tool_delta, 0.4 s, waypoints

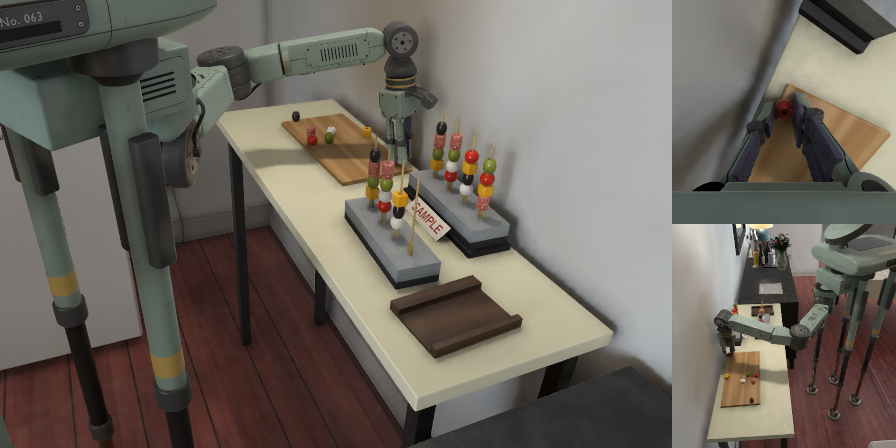R 167 562 1217, 11 99 -9, -64 0 -77, 23. Base. Camera 598, 2 53 85, 100 -4 0

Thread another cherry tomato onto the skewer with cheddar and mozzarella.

R505508454500500501499 B500500500
